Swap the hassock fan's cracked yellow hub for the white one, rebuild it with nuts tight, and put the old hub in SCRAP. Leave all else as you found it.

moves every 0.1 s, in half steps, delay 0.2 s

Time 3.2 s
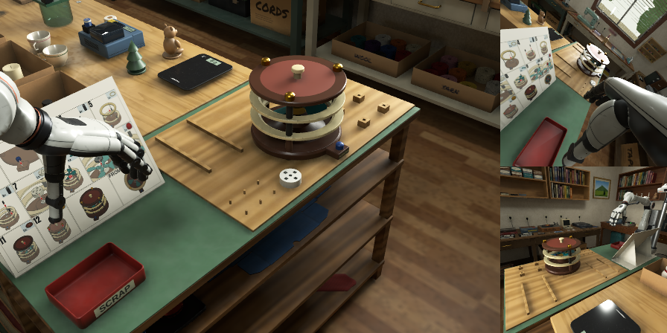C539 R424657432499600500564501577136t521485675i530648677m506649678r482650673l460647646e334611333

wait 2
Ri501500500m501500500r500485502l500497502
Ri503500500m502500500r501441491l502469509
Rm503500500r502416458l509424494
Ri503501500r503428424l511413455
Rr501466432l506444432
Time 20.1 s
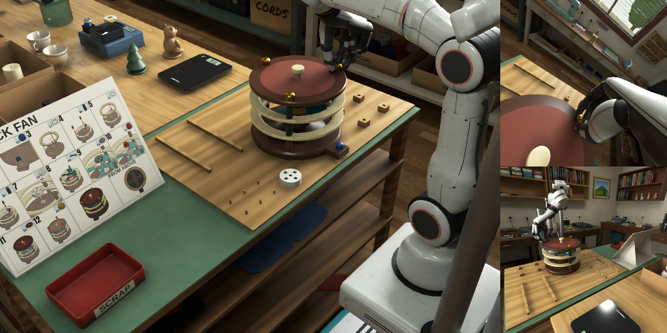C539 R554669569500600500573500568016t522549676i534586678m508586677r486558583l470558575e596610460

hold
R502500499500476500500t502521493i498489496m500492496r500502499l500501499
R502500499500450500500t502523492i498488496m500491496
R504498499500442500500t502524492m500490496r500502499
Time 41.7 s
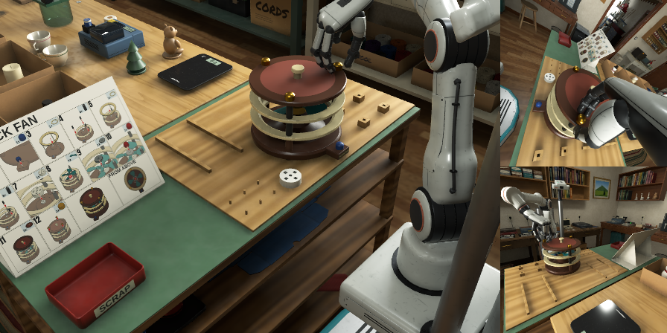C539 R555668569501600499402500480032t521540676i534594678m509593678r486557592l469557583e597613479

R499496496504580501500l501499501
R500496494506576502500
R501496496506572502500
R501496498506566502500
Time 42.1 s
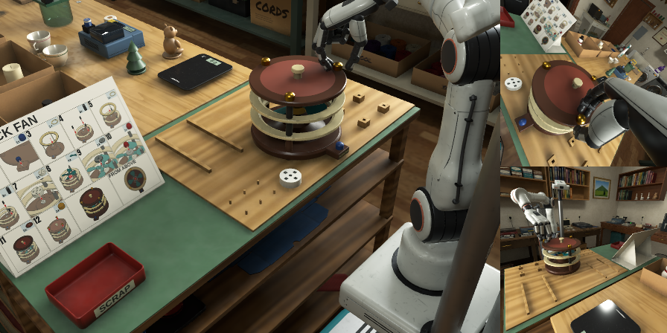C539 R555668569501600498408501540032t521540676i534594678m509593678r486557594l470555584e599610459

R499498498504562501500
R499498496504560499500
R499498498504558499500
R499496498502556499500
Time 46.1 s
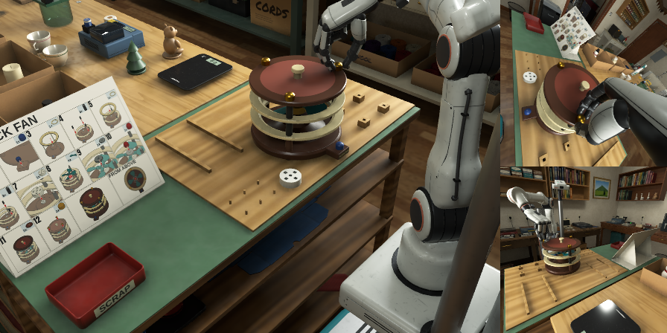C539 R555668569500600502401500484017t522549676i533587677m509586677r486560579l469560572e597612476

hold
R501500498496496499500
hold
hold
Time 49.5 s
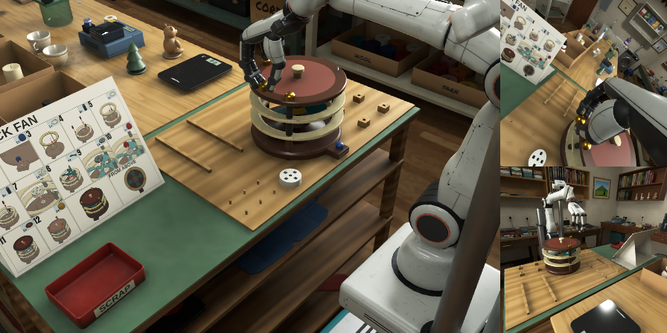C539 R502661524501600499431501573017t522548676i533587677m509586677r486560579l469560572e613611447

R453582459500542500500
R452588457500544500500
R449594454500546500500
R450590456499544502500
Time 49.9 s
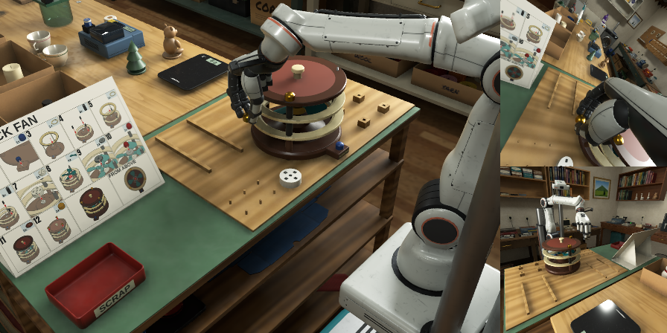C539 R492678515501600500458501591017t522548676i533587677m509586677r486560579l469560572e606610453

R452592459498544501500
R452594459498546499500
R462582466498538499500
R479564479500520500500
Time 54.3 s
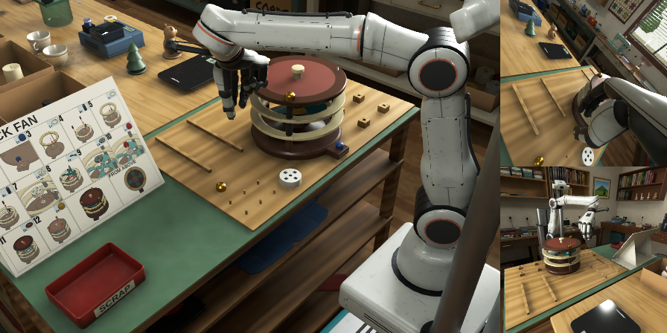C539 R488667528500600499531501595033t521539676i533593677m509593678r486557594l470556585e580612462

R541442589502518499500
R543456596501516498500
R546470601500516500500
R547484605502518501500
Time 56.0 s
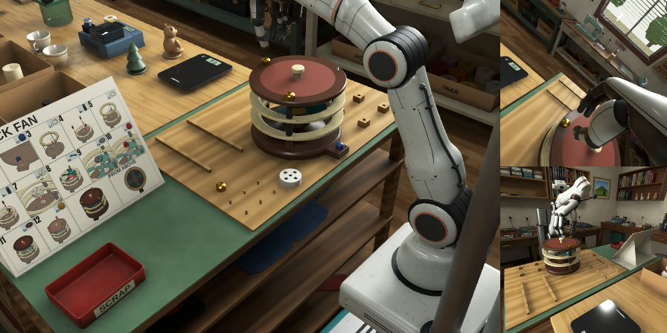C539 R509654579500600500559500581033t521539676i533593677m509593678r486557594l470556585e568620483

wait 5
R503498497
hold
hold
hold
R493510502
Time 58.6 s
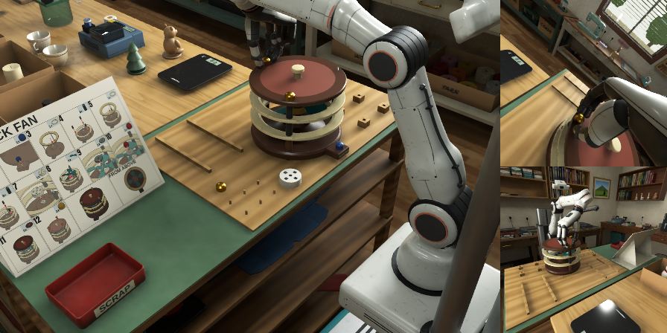C539 R506668580500600500559500581022t521545676i534589678m509587678r486557594l470556585e568620482

Rt500502499i499497499m500497499
Rt502512496i498492497m500491497r500500497l500500497
R502498499t503520493i498485496m500487495r500500496l501500496
Rt503523492i498486495m499487494r500500496
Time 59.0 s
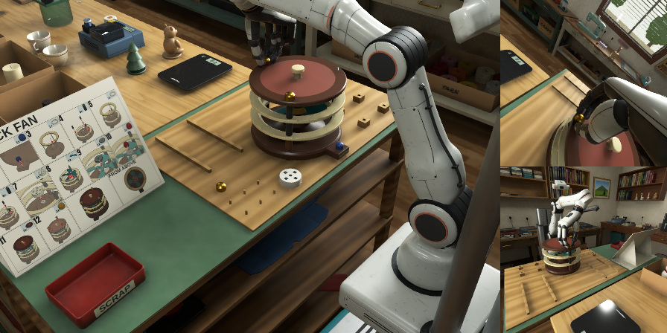C539 R506669580500600500559500581017t521549676i533588678m509585678r486557593l470556584e568620483

Rt503523492i498486496m499487495r500500496l501501496
Rr500500496
Rr500501496l501501497
Rr500501496l500501497
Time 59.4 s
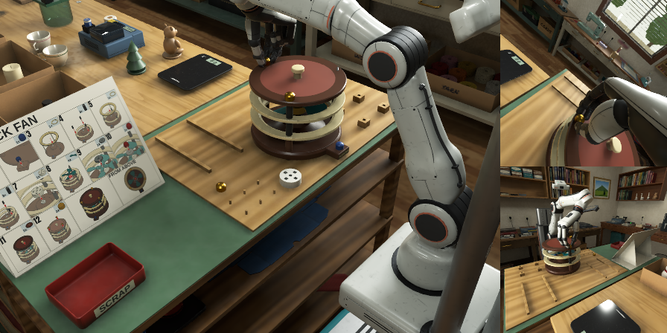C539 R506669580500600500559500581015t521549676i534587678m508584678r486557588l470557579e568620483

hold
Rr500501496l500501497
hold
Rr500501497l500501497
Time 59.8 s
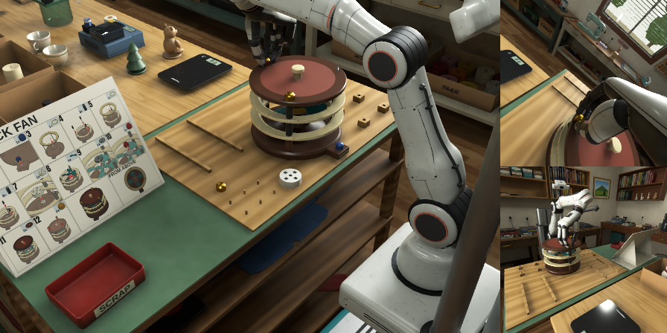C539 R506669580500600500559500581015t521549676i534587678m508584678r486558584l470558576e568620483

hold
Rr499502498l500501498
R501498498500496500500
R501498498500476500500
R503498497500454500500
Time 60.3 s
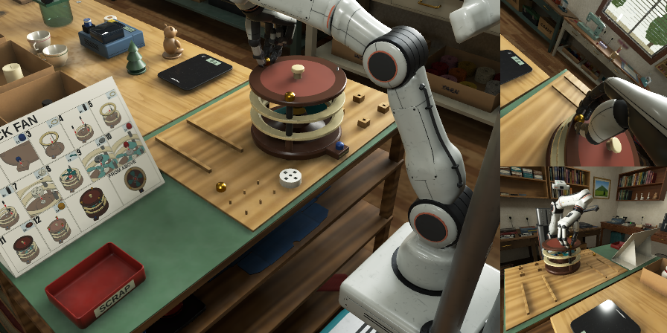C539 R506669580500600500558500581015t521549676i534587678m508584678r486560580l469559573e568620482

R503498497500444500500
R503498497499442502500
R503498497499442502500
R503498497501442502500
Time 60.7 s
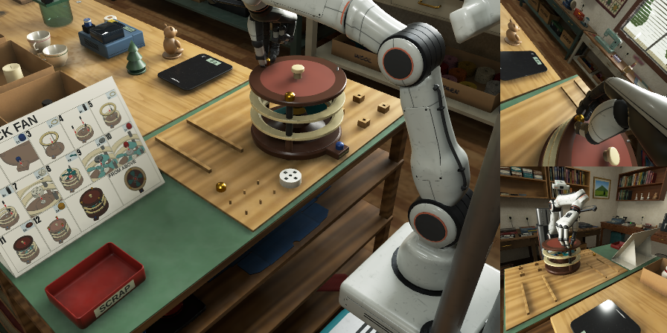C539 R506669580501600500528500596014t523549676i534587678m508583678r486560580l469559572e578615476

R501498496501442502500
R501498496501444502500t500523492m500489495r500501499
R503498497501444502500
R503498497501442502500
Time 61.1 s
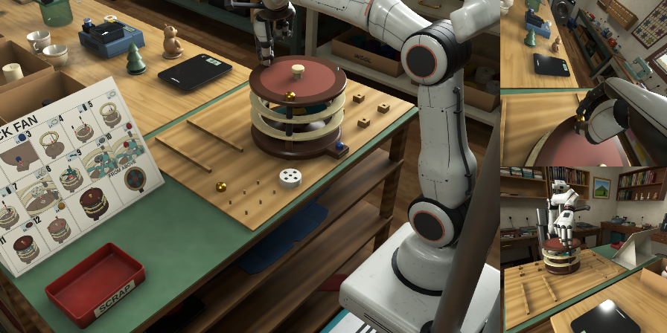C539 R506669580501600500485500599014t523550676i534587678m508583678r486560580l469559572e586612471

R503498497499442502500
R503498497499448502500
R501498496499468502500
R501498496499488502500
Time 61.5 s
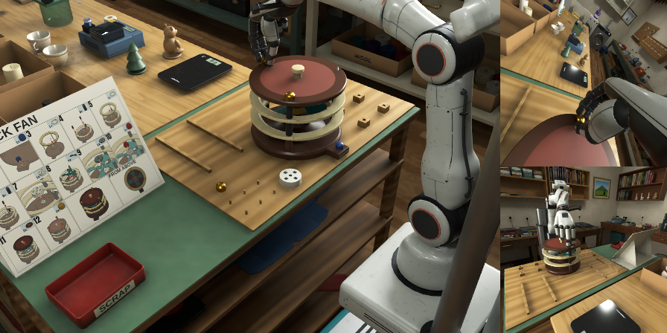C539 R507669580501600500445500583014t522550676i534587678m508584678r486561579l469559572e588612471

hold
hold
R501498498500500500500
hold
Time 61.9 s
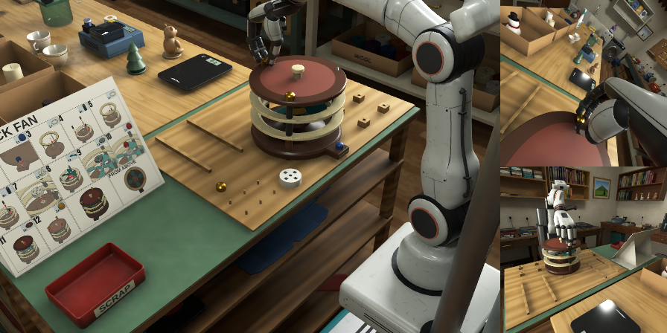C539 R507668581501600501437500577014t522550676i534587678m509583678r486561579l469559572e589612471

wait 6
Rt500521492m500489495
Rt500510497i499493498m500495498
R501498496499500502500t500499500i500501500m499500500
R502498494m500501500
Rt500499500i500502500m500502500r501500500l499500500
Rt500498500i500502500m501502500
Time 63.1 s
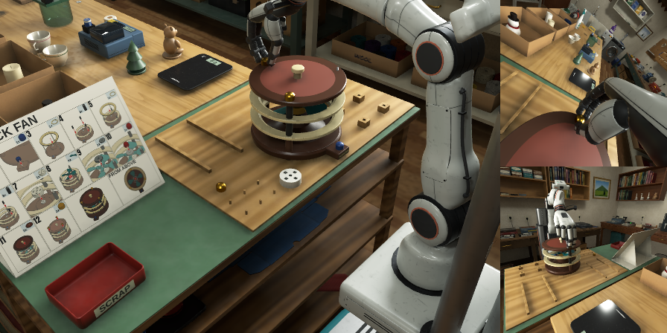C539 R507668580500600501437499577017t522548676i534588678m508585678r486561579l469559572e589612471

Rt500497500i500503500m500502500
Rt500493500i499506499m500508499r499497504l502497503
Ri499504500m500508499r499497509l501499504
Rt500495501i500502500m501507499r499497509l501499506
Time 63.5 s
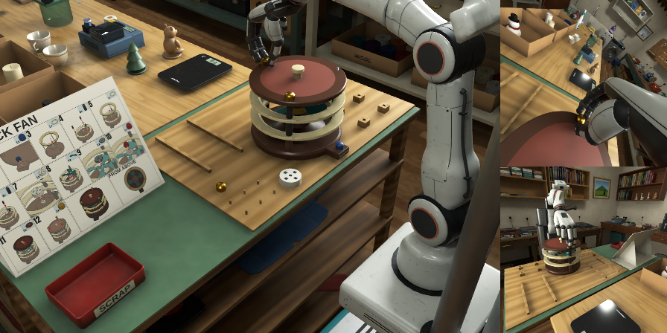C539 R507668580500600500437500577023t521546676i534591679m509588679r487561579l468559572e589612471

Rm500501500r500499504l501499504
Rr500500503l502497505
R502498499500502500500r500500503l501498505
R502496499500516500500l501498504
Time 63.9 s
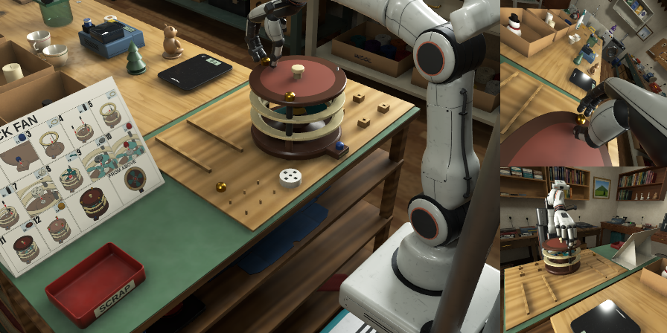C539 R506668580500600500437500577034t521540677i534594678m509595677r486557588l469557578e589612471

R501496498500540500500r500500503l500500503
R500498500500556500500r500500503l500500502
R498498499500564500500
R498496499500568500500
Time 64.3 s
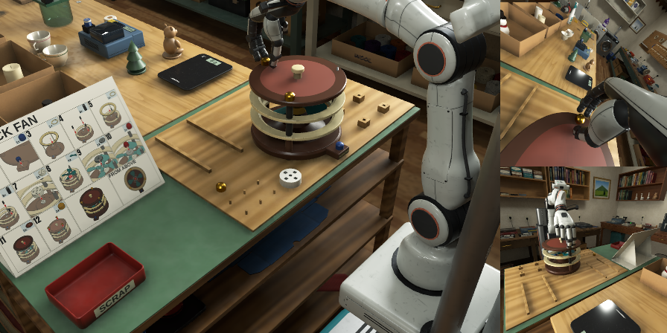C539 R507668580500600500454500589033t521540677i534594678m508594678r486557592l470555583e588612470

R498496499501574498500
R498498499501580498500
R488498511501562498500
R475498530501530496500
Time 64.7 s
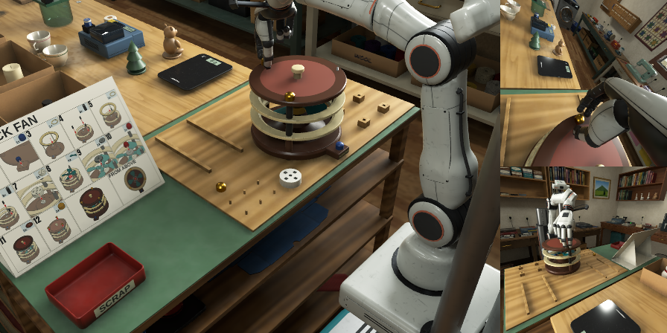C539 R506668580499600500507500600033t521540677i534594678m508594678r486557594l469555584e581614474

R485500529
R517502507
R545498490
R556498487
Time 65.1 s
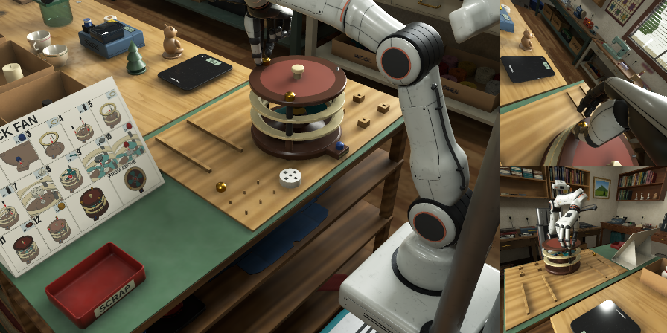C539 R503668585500600500528500596034t522539677i534594678m508594678r486557594l469555584e574617479

R542498477t496504499
R513498456t497505499
R481498457t500501500
R461498483
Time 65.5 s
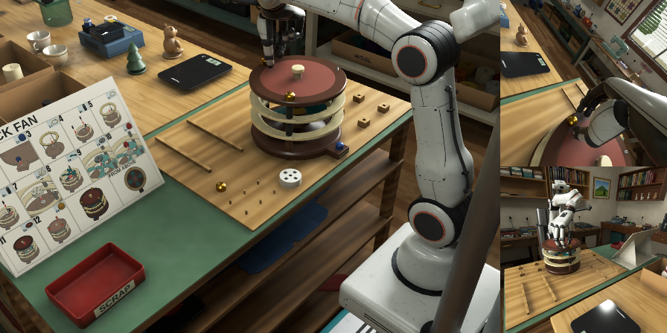C539 R512668580500600501528500596034t521539677i534594678m508594678r486557594l469555584e582613472

R451500504t501499500i500497499
R445502511i499492498
R462502522i499492498
R488502540i499498500m501494499
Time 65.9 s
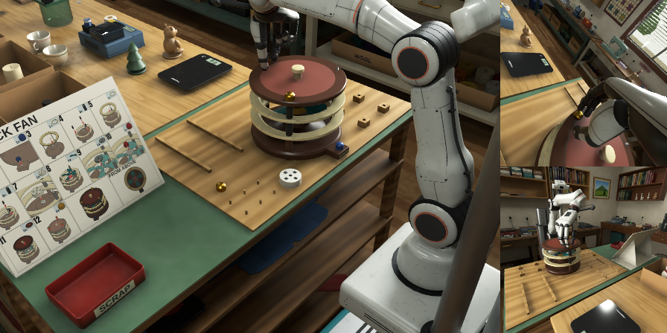C539 R504668578501600501528499596036t521540677i534597679m508597678r486557594l469555584e575616476

R520500539i500501500m501494499
R541498516m500498500
R550496492i500501500m500500501
R556496485m500501500
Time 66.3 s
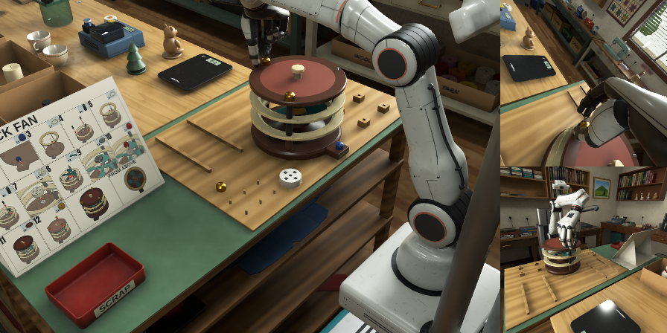C539 R503669585501600500528500596033t522539677i533593678m509593678r486557594l469555584e574617480

R540496476t496504499m500501500
R511498455t498504499
R481500457t500501500
R461498483
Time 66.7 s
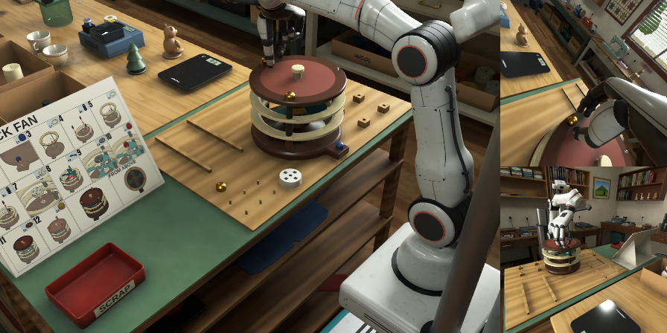C539 R512668580500600501528500596034t521539677i533594678m509593678r486557594l469555584e582613473

R450500506
R445502509i500492499
R463500520i500492499
R488500542i500498500m501493498
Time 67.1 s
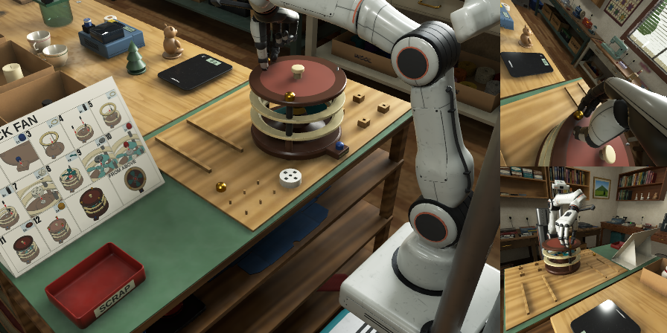C539 R504668578501600501528499596036t521539677i534597678m508597679r486557594l469555584e576616476

R519498541i500501500m500493498
R542498514m500499500
R552494492
R556496485
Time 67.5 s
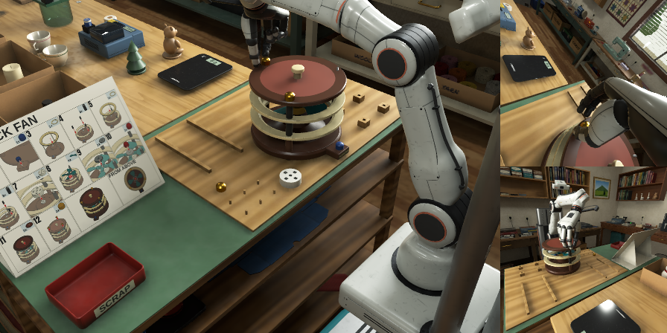C539 R503668585501600500528500596032t521539677i533593678m509593678r486557594l469555584e574617479

R542498477
R511498455t498504499
R481500457t500501500
R461498483
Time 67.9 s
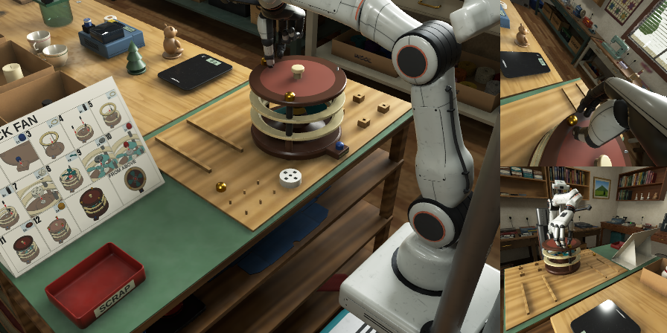C539 R512668580500600501528500596033t521539677i533593678m509593678r486557594l469555584e582613472

R450500506
R445502511i500492499
R460502522i500492499
R486500542i500497500
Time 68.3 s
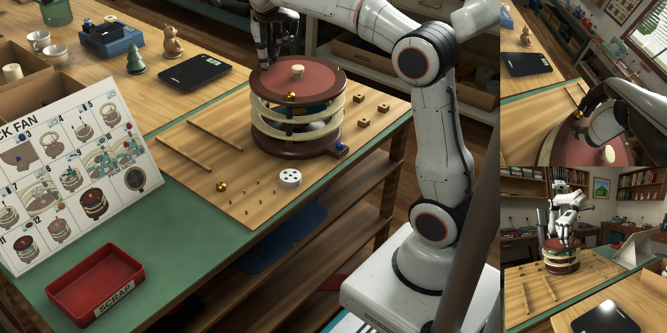C539 R505668578501600501528499596036t521540677i534597679m509597679r486557594l469555584e576616476

R519500541i500501500m500494498
R543498517m500499499
R552496492
R554496485m500501500
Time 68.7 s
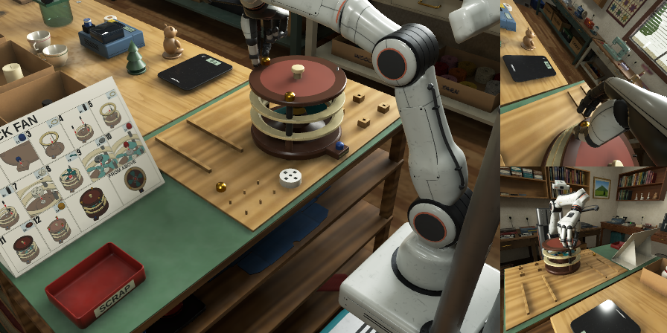C539 R503668585501600500528500596032t522539677i534593678m509593678r486557594l469555584e574617480

R540496476t496504499
R513498456t498504499
R481500457t500501499
R461498484
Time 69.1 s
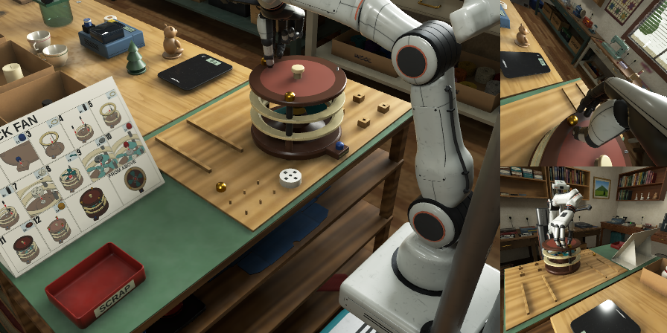C539 R512668580500600501528500596033t521539677i533594678m509594677r486557594l469555584e582613472

R450500506
R445502509t500499500i500492498
R462500522i500492498m500499500
R488500542i500498500
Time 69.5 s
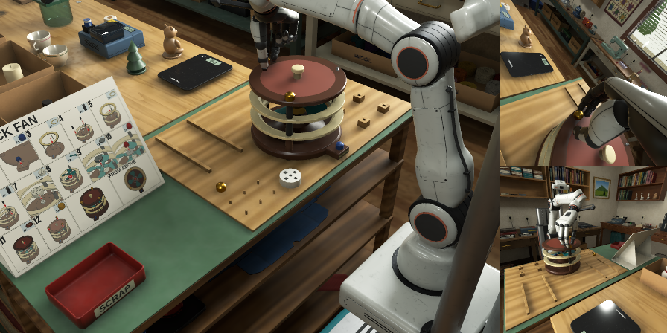C539 R504668578501600501528499596036t521540676i534597679m509597679r486557594l469555584e576616476

R520498539m500494499
R542498514i500502501m500499500
R550496492i500501500
R556496485
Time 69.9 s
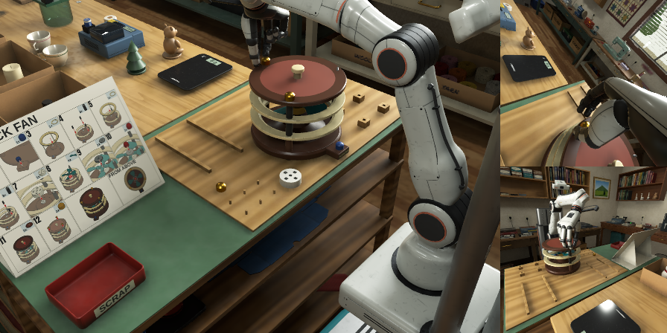C539 R503668585501600500528500596033t521539676i534593678m509593678r486557594l469555584e574617479

R542498477t497504500
R511498455t498504500
R479500457t500501500
R461498484
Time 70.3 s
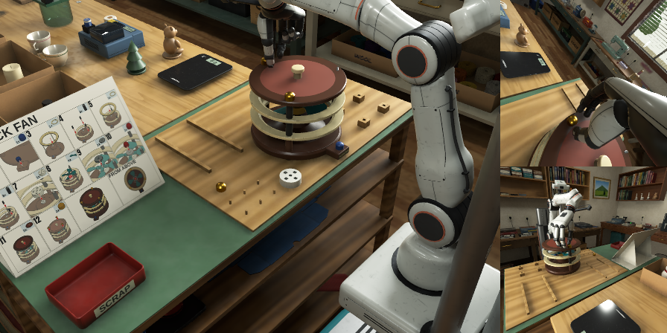C539 R512668580500600500528500596033t521539677i534594678m509593678r486557594l469555584e582613472

R450500506
R445502509i500492499
R462500522i499492498
R488500542i500498499
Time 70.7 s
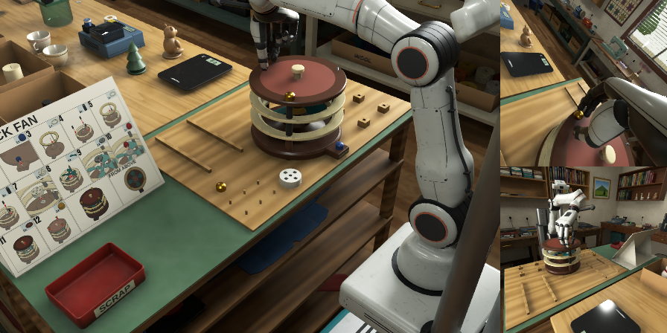C539 R504668578501600501528499596036t521539676i534596679m508597679r486557594l469555584e576616476

R520498539i500501500m500494498
R542498514m500499500
R550496492
R554496485m500501500
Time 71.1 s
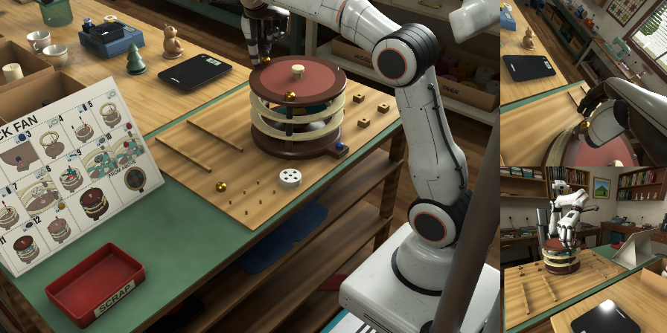C539 R503668585501600500528500596032t522539676i534593678m509593678r486557594l469555584e574617479

R545498490t496504499
R522498496t498504499
Rt500501500
hold
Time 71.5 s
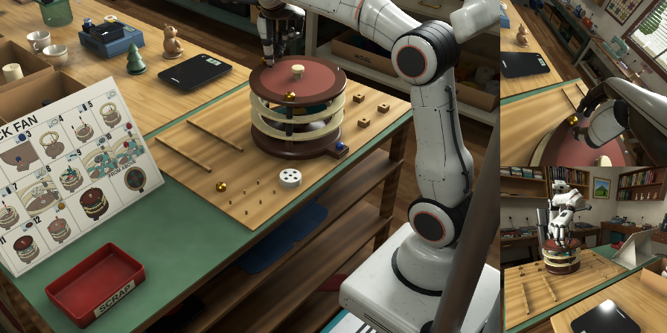C539 R512668582500600501527500596033t521539676i534593678m509593678r486557594l469555584e581614475

hold
R495498474
R485498452
R468498466
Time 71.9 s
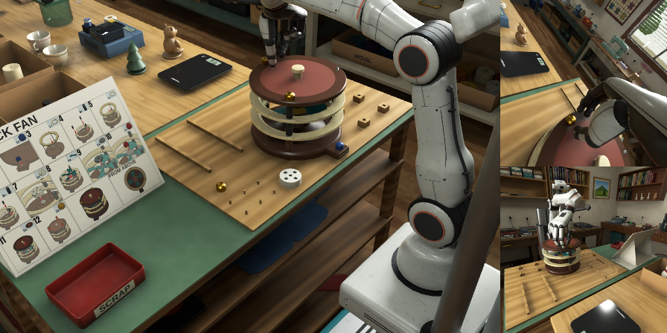C539 R512668582500600500528500596033t521540676i534593678m509594678r486557594l469555584e581614474

R457500496
R445502509i500494499
R450500515498498501500i500491498
R474500532
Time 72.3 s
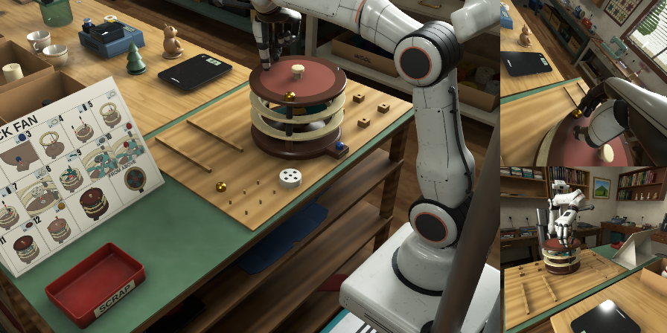C539 R506668577500600501528499596036t521540676i534599679m509595678r486557594l469555584e577615476

R504500545i500499500m501493498
R533498530i500502501
R548496501m500499500
R554494486
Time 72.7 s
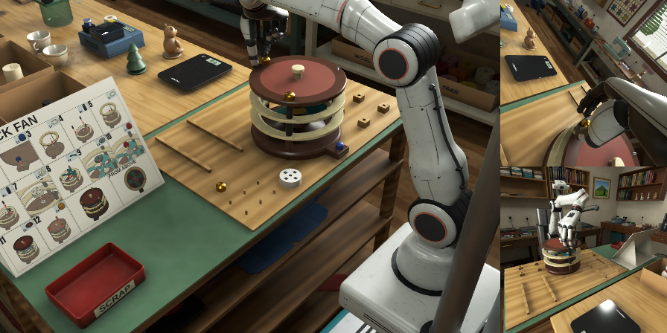C539 R502668585501600500527500596032t521539677i534592678m509593678r486557594l469555584e573617480

R551498482m500501501
R527498466t497505499m500501500
R497498453t499502500
R472498469
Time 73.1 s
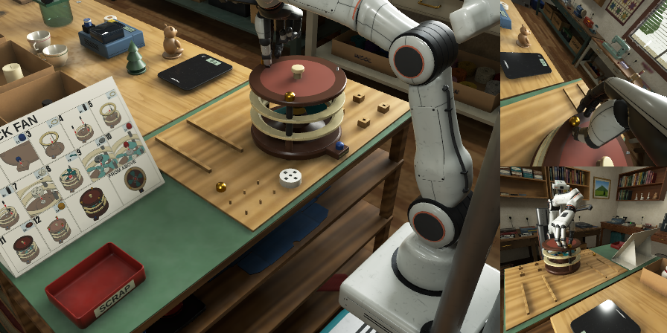C539 R512668581499600500527500596034t521539677i534594678m509594678r486557594l469555584e581614473

R456500495t500499500
R445502509i499494498
R450502515i499491498
R472500531
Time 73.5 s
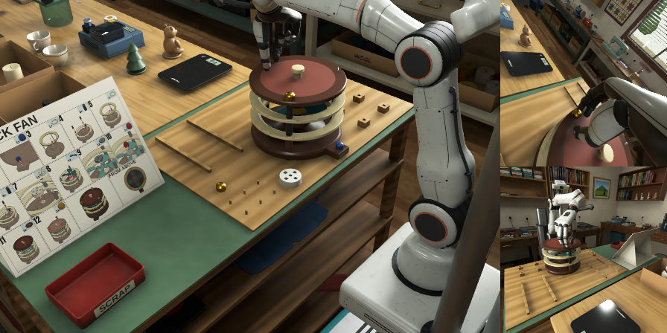C539 R506668577500600501528499596036t521540677i534599679m509595678r486557594l469555584e577615475

R504500545i500499500m500493498
R531498528i500501500
R548498501m500499500
R554496486
